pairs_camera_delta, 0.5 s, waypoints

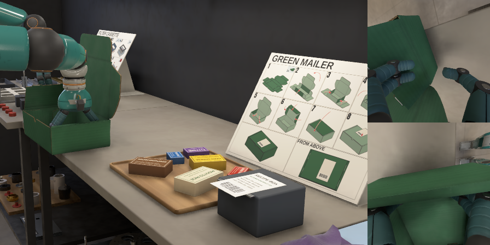R -296 52 1371, -1 97 23, -90 9 -43, 73, tips 0 -44 145, 12 46 146, -12 46 146. L -421 -81 1566, 23 97 -8, -14 11 98, 45, tips 0 31 130, 12 -31 131, -12 -31 131. Base. Camera 385, 1 -97 -23

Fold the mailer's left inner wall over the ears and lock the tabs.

R: position x=+1 y=+9 z=+1 rotation rx=-0.2 ry=+0.2 rz=-0.1 grip=+1 thumb thumb_x=+0 thumb_y=-2 thumb_z=+0 index index_x=+0 index_y=-1 index_z=+1 middle middle_x=+0 middle_y=-1 middle_z=+1 | L: position x=+2 y=+1 z=+0 rotation rx=+0.1 ry=-0.1 rz=-0.1 grip=+80 thumb thumb_x=+0 thumb_y=+41 thumb_z=+17 index index_x=+0 index_y=-39 index_z=+16 middle middle_x=+0 middle_y=-39 middle_z=+17
